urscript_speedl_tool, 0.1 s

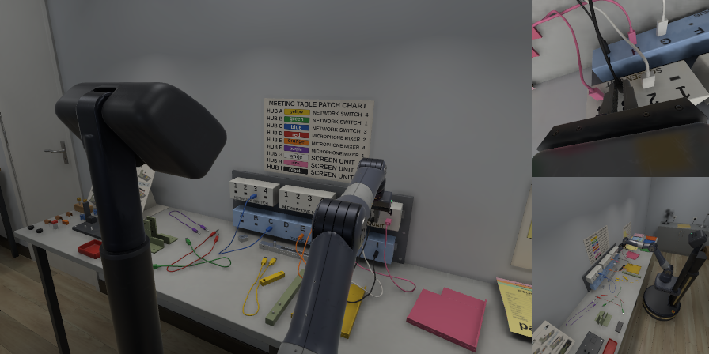R 357 440 959, 24 87 44, -88 0 48, 12. Base. Camera 640, 0 29 96, 100 1 0

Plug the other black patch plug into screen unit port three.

speedl(in_tool([-0.035, -0.001, 0.017, 0.00, 0.00, 0.00]), a=5)
rq_move(255)
set_base([-0.003, 0.000, 0.00])
